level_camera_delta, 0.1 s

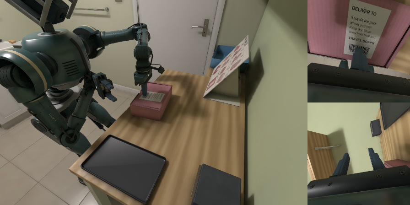R -181 348 522, 66 -6 -75, 7 100 -2, 50. L -54 429 643, 0 100 1, -33 1 -94, 0. Base. Camera 509, -1 61 79, 100 2 0

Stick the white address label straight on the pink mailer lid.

R501500498 L500506499500500501500 B500500500
